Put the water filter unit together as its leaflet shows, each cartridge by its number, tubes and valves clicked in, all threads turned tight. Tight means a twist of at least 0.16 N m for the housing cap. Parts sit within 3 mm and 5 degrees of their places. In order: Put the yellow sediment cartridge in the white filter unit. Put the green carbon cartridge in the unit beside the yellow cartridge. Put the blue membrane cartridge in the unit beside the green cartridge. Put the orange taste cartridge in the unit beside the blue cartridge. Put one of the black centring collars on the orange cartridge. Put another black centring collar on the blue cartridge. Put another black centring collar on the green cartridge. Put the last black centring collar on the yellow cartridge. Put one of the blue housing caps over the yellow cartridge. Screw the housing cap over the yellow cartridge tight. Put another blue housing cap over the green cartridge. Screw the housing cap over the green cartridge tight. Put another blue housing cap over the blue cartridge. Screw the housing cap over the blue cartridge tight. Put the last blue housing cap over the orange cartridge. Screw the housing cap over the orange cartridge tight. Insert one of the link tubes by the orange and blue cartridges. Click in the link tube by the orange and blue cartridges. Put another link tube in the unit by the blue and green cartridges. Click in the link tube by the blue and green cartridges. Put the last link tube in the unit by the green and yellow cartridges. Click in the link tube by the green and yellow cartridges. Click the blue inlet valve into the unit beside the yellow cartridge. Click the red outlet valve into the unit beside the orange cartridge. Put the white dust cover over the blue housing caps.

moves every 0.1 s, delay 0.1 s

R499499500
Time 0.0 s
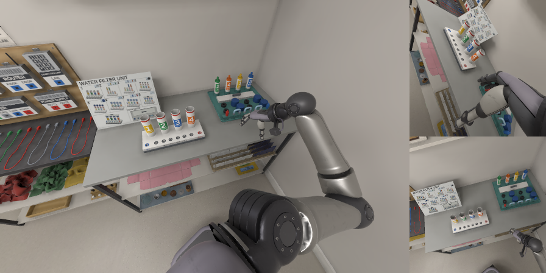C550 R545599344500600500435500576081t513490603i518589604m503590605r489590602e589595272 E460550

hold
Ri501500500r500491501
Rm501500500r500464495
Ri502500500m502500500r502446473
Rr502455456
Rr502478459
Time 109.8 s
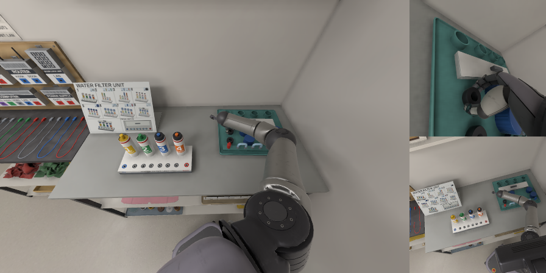C551 R537659391500600500576500564034t512516604i520562605m505563605r492534552e559588317 E469552

hold
Rt501511498r500500498
R499495499e502502498
R498487499
R493479497r500501498
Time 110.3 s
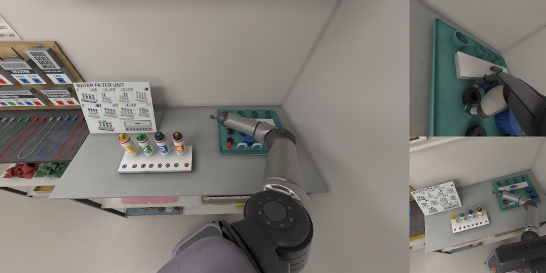C551 R537658391500600500576500565034t512516604i520562605m505563605r492534549e560588317 E469552

R484473493500497500500
R471469489500493500500
R460465484500489500500
R452463482500485500500r500501499
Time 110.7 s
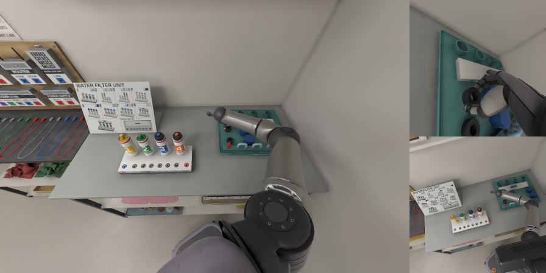C551 R530649388500600500573500568034t512516604i520562605m505563605r492535547e561585317 E469552

R447462480500482500500e497494503
R445463479500480500500
R444464479500478500500
R445466479500477500500
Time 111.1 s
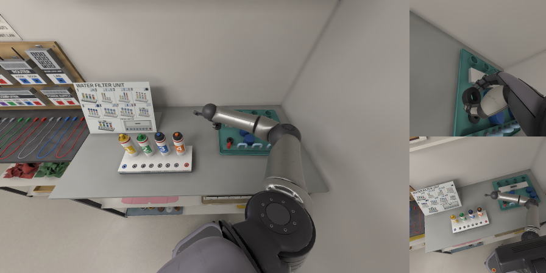C551 R512637382500600500557500582034t512516604i520562605m505563605r492536546e561583318 E469552

R446467479500477500500
R446469479500477500500e484495508
R447470480500477500500e483495508
R447471480500476500500e481496508
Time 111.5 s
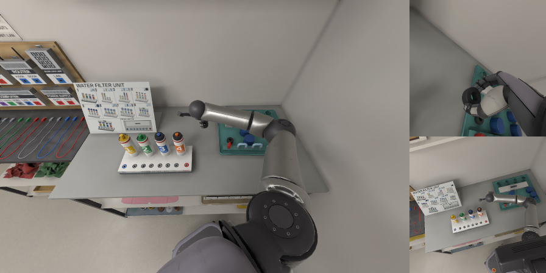C551 R494626375500600501533499595034t512516604i520562605m505563605r492536546e556580320 E469552

R447472480500476500500e480495508
R446474479500476500500e477496508
R446475479500477500500
R444475479500477500500
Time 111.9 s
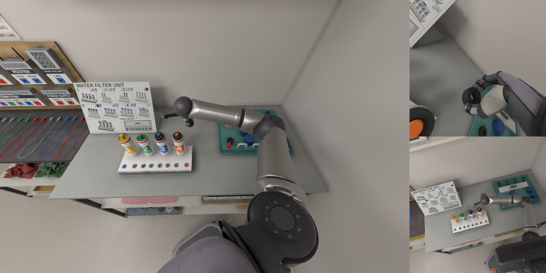C551 R476616368500600501504499600034t512516604i520562605m505563605r492536546e549578323 E469552

R443476478500477500500t502511498
R441478478500477500500e465494506
R439480477500477500500e459494505
R438483476500478500500e457495503
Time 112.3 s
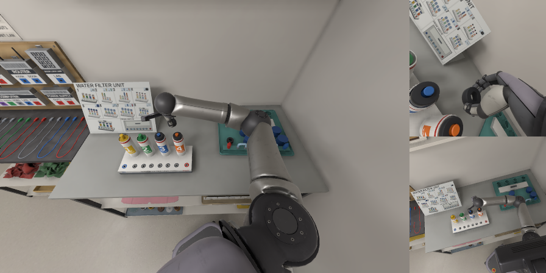C551 R456609361500600501477500597034t513516604i520562605m505563605r492536546e538576326 E469552

R437487476500480500500e454496500
R438493476500482501500e455498497
R442500478500485501500e456499495
R453507481500489501500e464502494
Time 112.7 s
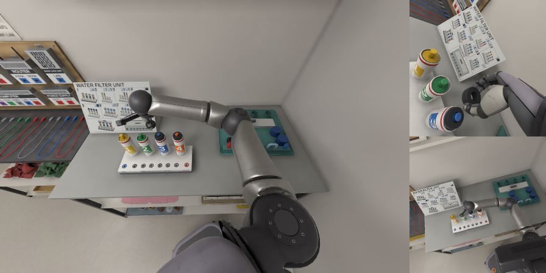C551 R435605353500600500455500589034t513516604i520562605m505563605r492536546e522574326 E469552

R467512487e474506494
R481511492501497500500
R491508495
hold
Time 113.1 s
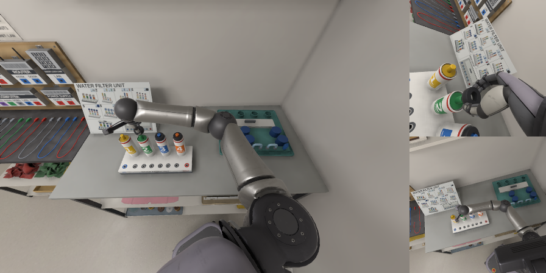C551 R424609349500600500448500585034t513516604i520562605m505563605r492536546e512576324 E469552

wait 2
R500499499
hold
R500500499t500511498
R500502498
R500504497
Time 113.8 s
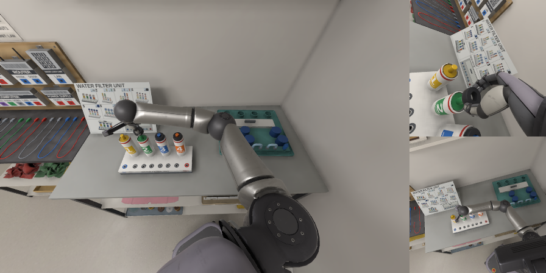C551 R423610349500600501448499585034t513516604i520562605m505563605r492536546e511576324 E469552

R500505497501500501500
R500505497
R501505498
R500505498
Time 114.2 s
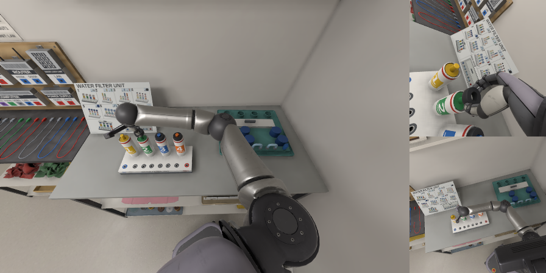C551 R423612348499600502448498585034t513516604i520562605m505563605r492536546e511577324 E469552

R500506498
R500506498
R500506499
R500505499
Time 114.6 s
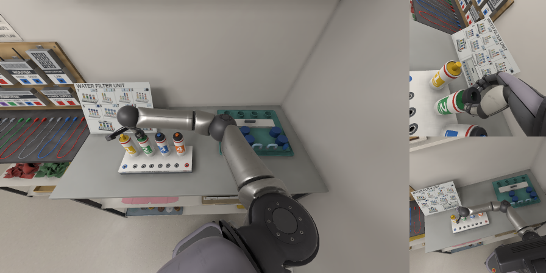C551 R423614348499600502448498585034t513516604i520562605m505563605r492536546e512578324 E469552

R500505499
R500506499
R500506499
R500506499
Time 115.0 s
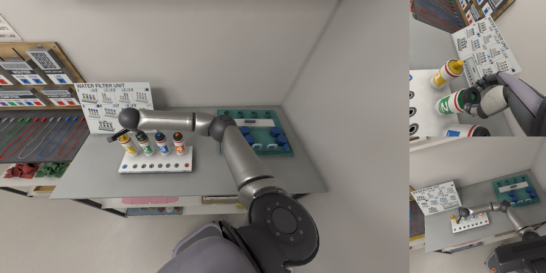C551 R423616348499600502448498585034t513516604i520562605m505563605r492536546e512579324 E469552

R500505499
R500505499
R500505499
R500504499
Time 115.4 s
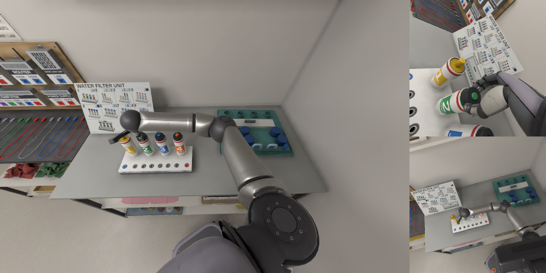C551 R423619348499600502448498585034t513516604i520562605m505563605r492536546e512580324 E469552

hold
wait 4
Rt500505499i500497499m500497499
Rt500500501i500499500m500499500
Rt500499500i500502500m500502500
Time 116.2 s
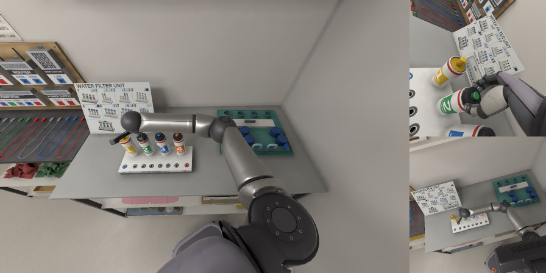C551 R423620348499600502448498585034t513515604i520562605m505563605r492536546e512580323 E469552

Rt500498500i500503500m500503500
Rt500497500i500505500m500504500
Rt500495500i500506500m500505500r500499502
Rr500499504
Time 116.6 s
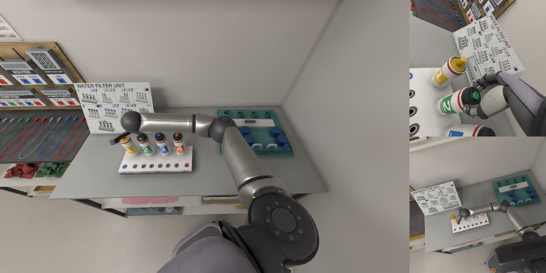C551 R423620348499600502448498585041t513513604i520566605m505566605r492536546e512580323 E469552

Rr500499504
Rr500499505
Rr500499505
R499495499
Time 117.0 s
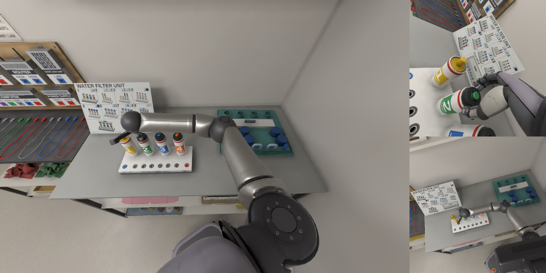C551 R423620348499600502448498585047t512509604i520569605m505569605r492534552e512580323 E469552

R499486499r500500503
R502478499t500499500i500501500m500501500e500492502
R507474500e504491503
R518474502500503499500e513491504
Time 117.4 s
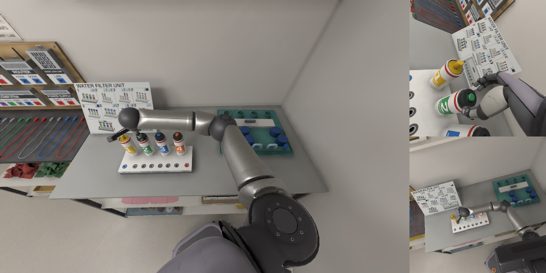C551 R424614348499600502448498585048t513509604i520570605m505570605r492534555e512578324 E469552

R531473506500506500500e524492505
R545477509500510500500
R556483511500513500500
R562490512500515499500e548496503
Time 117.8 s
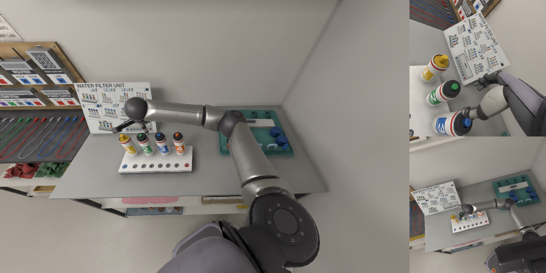C551 R435607350499600502454498589049t512508604i520570605m505570605r492534555e519576325 E469552

R565497513500516499500e549499500
R565503513500518499500e551504496
R565508513500519500500e549504493
R564513513499520500500e548504490
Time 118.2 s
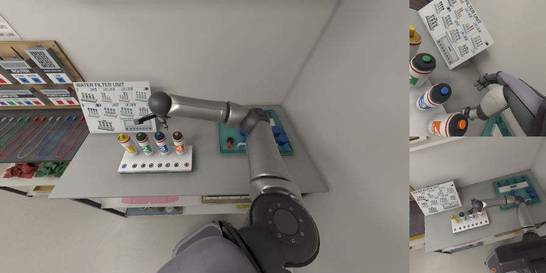C551 R457605355500600502473498596049t512508604i520570605m505570605r492534555e536574326 E469552

R563518513499521499500e545505488
R562520513499522499500e542505486
R561523512500522499500
R560526512500522500500
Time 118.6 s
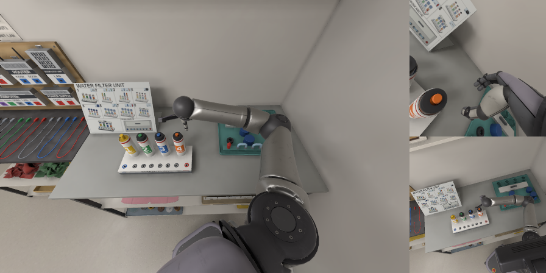C551 R479612360500600501498499600049t512508604i520570605m505570605r492534555e552577322 E469552

R558528512500521500500
R558530512500521500500
R557533511500521499500
R556534511500520499500
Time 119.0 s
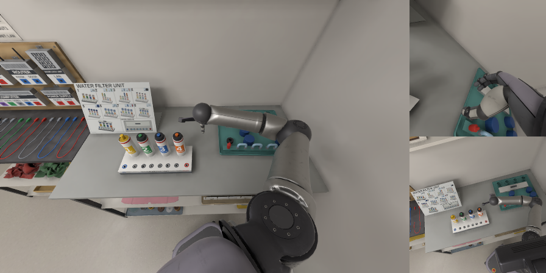C551 R499622365500600501523499597049t512508604i520570605m505570605r492534555e564577316 E469552

R554536511500519500500e521506484
R553538511500518500500
R552540511500517500500
R549540510500515500500
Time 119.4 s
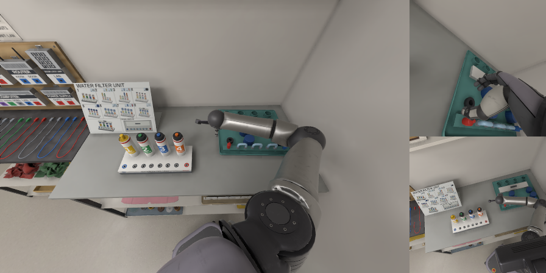C551 R518635369500600500545500589049t512508604i520570605m505570605r492534555e572578311 E469552

R543539509500513500500
R534535507500509500500
R523529505
R513520502
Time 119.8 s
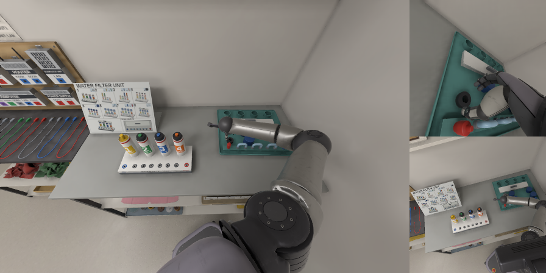C551 R533648373500600500557500582049t512508604i520570605m505570605r492534555e575579308 E469552

R505510500
hold
hold
hold
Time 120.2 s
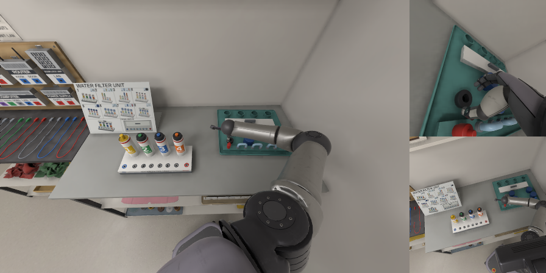C551 R535652373500600500557500582049t512508604i520570605m505570605r492534555e575580308 E469552

R499507500
R498514501
R498518500
R499517500
R499511500501501500500
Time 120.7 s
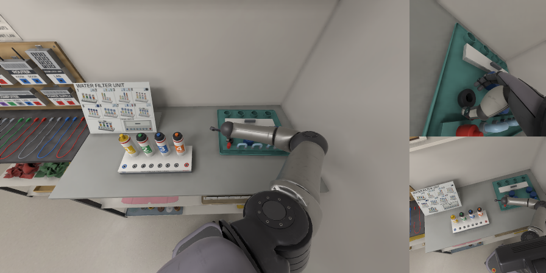C551 R535656373500600500557500582049t512508604i520570605m505570605r492534555e574581309 E469552

hold
R500501499
Rt500505500i500495500m500496500
Rm500495500
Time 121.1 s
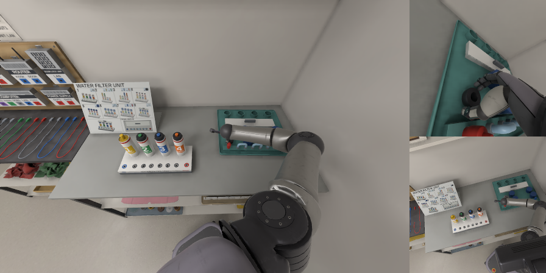C551 R535659374500600501558499581049t512508604i520570605m505570605r492534555e573583309 E469552

Rt500505500i500495500m500495500
Rt500504500i500495500m500495500
Rt500504500i500495500m500495500
Rt500504500m500495500
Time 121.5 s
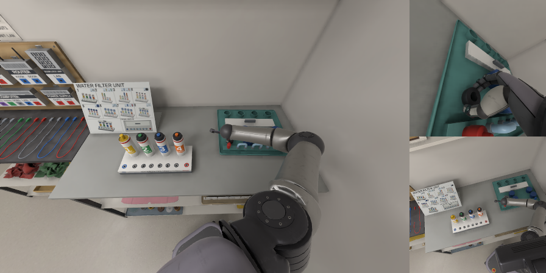C551 R535659373500600501558499581039t513513604i520565605m505565605r492534555e573583309 E469552

Rt500499500i500496500m500501500
Rt500502499i499500500m500499499
Rt500507499i499498500m500497499r500500499
Rt501512498i499497499m500494498r500500497
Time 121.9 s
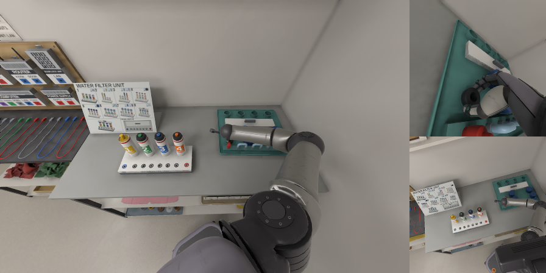C551 R535659373500600501558499581037t513513605i520561605m505564605r492534555e573583309 E469552

Rt501509499m500496499
Rm500495499
Rr500500498
Rt500508499r500500498
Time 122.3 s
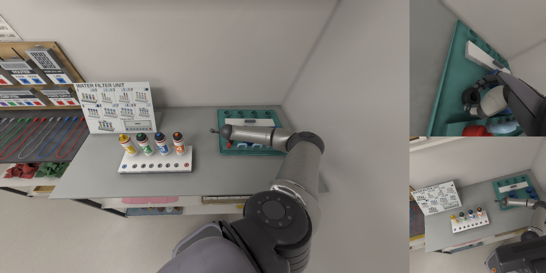C551 R535659373500600501558499581035t513515604i520562605m505563605r492534553e573583309 E469552

Rr500500498
hold
Rr500500498
R499495499
R498487499
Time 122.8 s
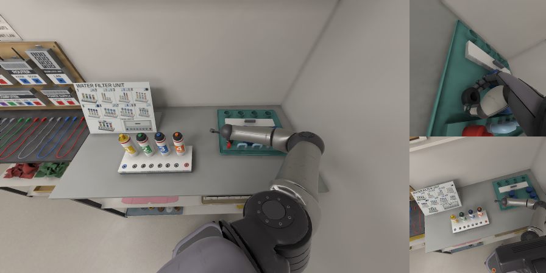C551 R535659373500600501558499581035t513515604i520561605m505563605r492534550e573583309 E469552

R492478498500499500500t500509499i500496500r500501498
R483471496500497500500
R471465494500494500500
R460461492500490500500m500495499r500501499
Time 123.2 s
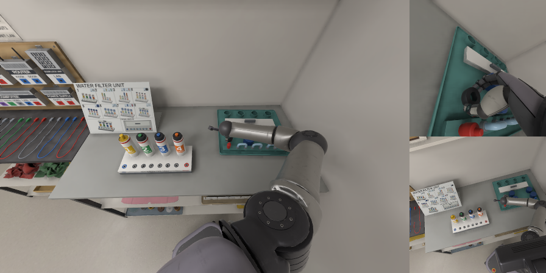C551 R531652373500600501557499583035t512515604i520561605m505563605r492535548e574581309 E469552

R451458491500486500500e492499507
R447458490500484500500
R445459489500483500500
R444460489500481500500
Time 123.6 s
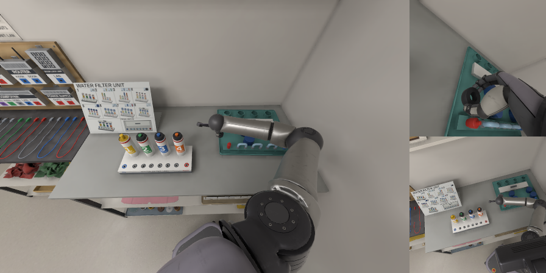C551 R515638370500600501543499590035t512515604i520561605m505563605r492536547e572580311 E469552

R443462488500480500500
R442463488500479500500
R441465488500478500500
R440466488500477500500e469499516
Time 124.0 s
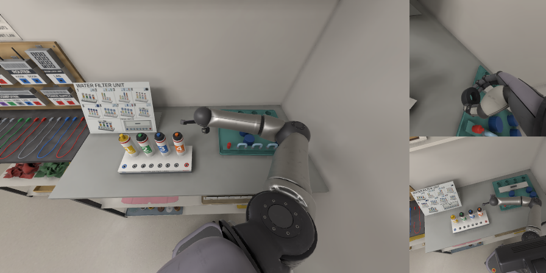C551 R496625366500600501520499598035t512515604i520561605m505563605r492536547e564578316 E469552

R439468487500477500500
R439469487500477500500
R438471487500477500500
R437473487500476500500e460494512
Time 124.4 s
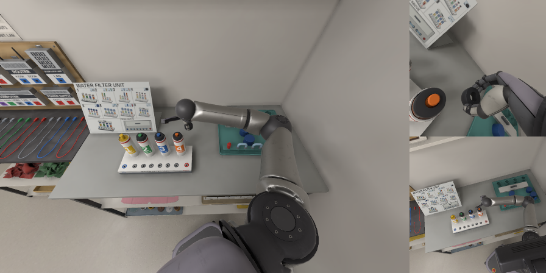C551 R475614362500600501492499600035t512515604i520561605m505563605r492536547e553577322 E469552

R436475487500476500500e458495510
R436477487500477500500e455494508
R435480486500478500500e451492506
R434483486500479501500t501510499i499495499e449492503
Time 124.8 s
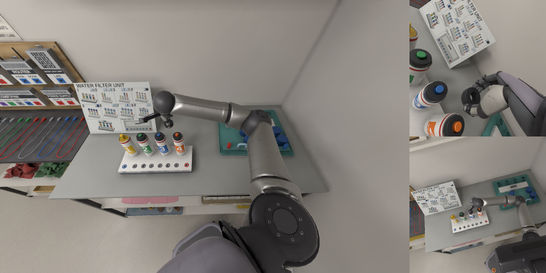C551 R453606357500600500465500594035t512515604i520561605m505563605r492536547e538575326 E469552

R433487486500479501500t501511499m500494499e450495499
R433490486500480501500t501511498e447496495
R433496485500481501500e446495492
R432502485501482501500e445499487
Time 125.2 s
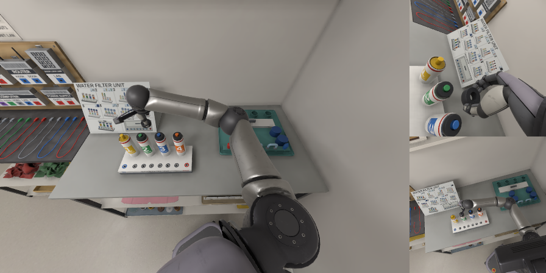C551 R430602353500600499443501582034t512515605i520561605m505563605r492536547e520573326 E469552

R436508486501485501500e445500484
R442514487501487500500e448502481
R454519490501491500500e459507481
R468520493e470507485
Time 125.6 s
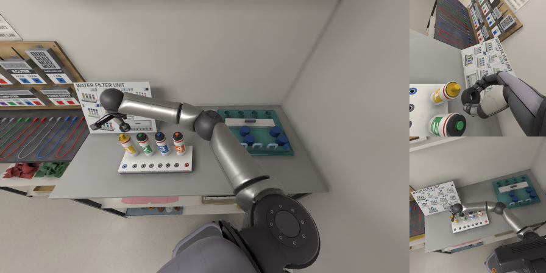C551 R409604348500600500429501570034t513515604i520561605m505563606r492536547e501571320 E469552

R482516496500498501500
hold
hold
R500500499
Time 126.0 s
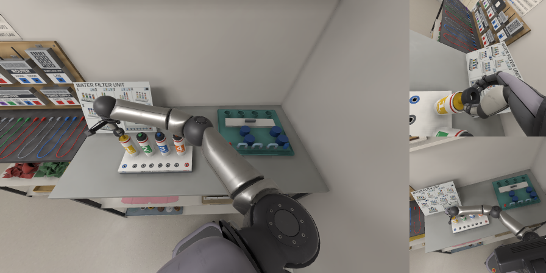C551 R402609347500600500427500568034t513515604i520561605m505563606r492536547e493574316 E469552

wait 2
R501500499501500500500
R501502499502500500500
R501504499503500500500
R501505499
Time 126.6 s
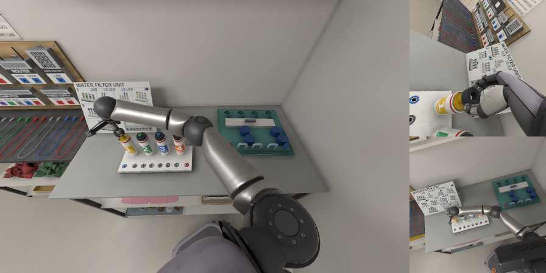C551 R402610347500600501427499568034t513515604i520561605m505563606r492536547e494574316 E469552

R501506499502500501500
R501506499
R501506499
R500506498
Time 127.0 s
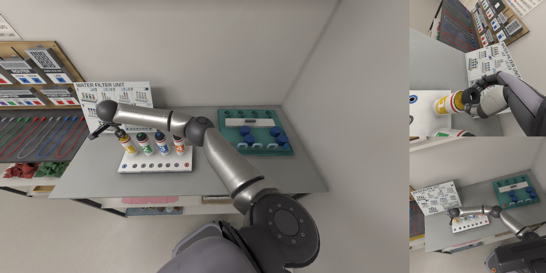C551 R403612347499600503427497568034t513515604i520561605m505563606r492536547e495575317 E469552

R500506498
R500505498
R500505499
R500505499
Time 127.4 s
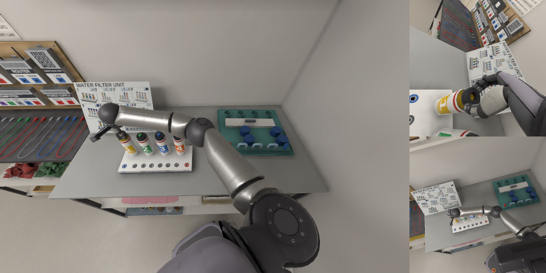C551 R403614347499600503427497568034t513515604i520561605m505563606r492536547e495576317 E469552

R500506499
R500506499
R500506499
R500505499
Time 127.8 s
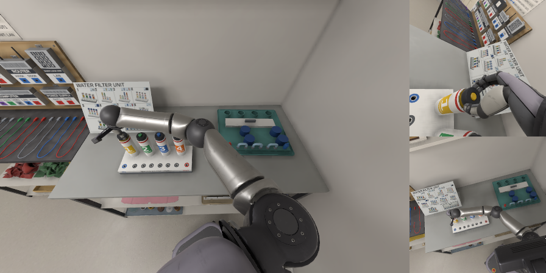C551 R403617347499600503427497568034t513515604i520561605m505563606r492536547e495577317 E469552

R500504499
hold
hold
hold
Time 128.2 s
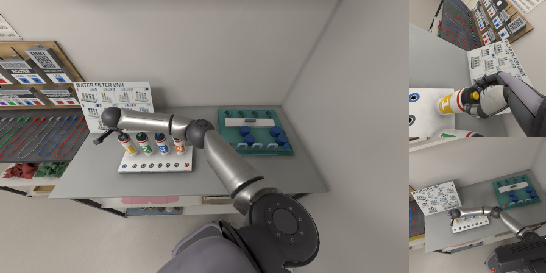C551 R402618347499600503427497568034t513515604i520561605m505563606r492536547e495577317 E469552

hold
hold
R501500499
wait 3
Rt500508499i500496499m500495498
Rt500503500i500499500m500498500
Rt500499500i500501500m500501500
Rt500498500i500502500m500502500
Rt500497500i500504500m500504500
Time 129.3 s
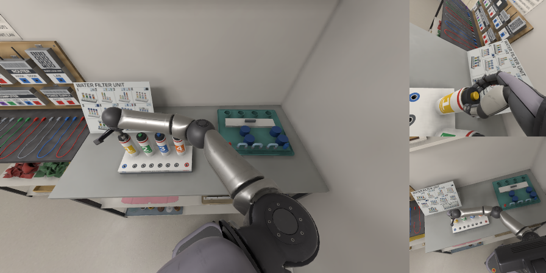C551 R403618347499600503427497568036t512514604i520562605m505564606r492536547e495578317 E469552

Rt500496500i500504500m500504500
Rt500496500i500506500m500505500r500499504
hold
Rr500499504
